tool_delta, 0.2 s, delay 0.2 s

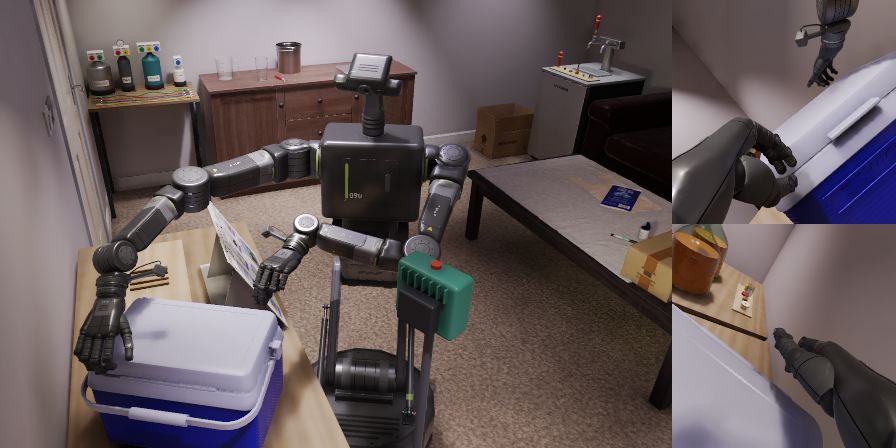R -451 822 872, 6 97 -24, -2 -24 -97, 0, tips 64 95 80, 23 80 105, 5 84 111, -14 79 106, -32 69 91. L -174 823 1091, -26 79 -56, 33 61 72, 6, tips 15 -36 124, 24 -58 126, 6 -57 125, -10 -40 66, -21 -39 59. Base. Camera 1817, 0 49 87, 100 0 0

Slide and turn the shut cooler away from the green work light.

R498492525500500500500i500500500m500500500r500500500l500500500 L496495517500500500499t500500500i500500500m500500500r500500500l500500500 B500500500
